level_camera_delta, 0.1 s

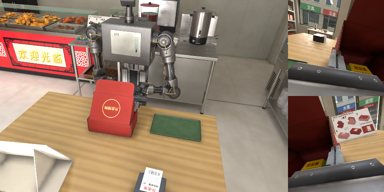R -261 717 1016, -19 -1 -98, -98 1 19, 3. L -32 717 970, -19 -1 -98, -98 0 19, 3. Base. Camera 836, 2 54 84, 100 -4 0

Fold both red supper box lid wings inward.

R500508499501499501502 L500508499501501500502 B500500500
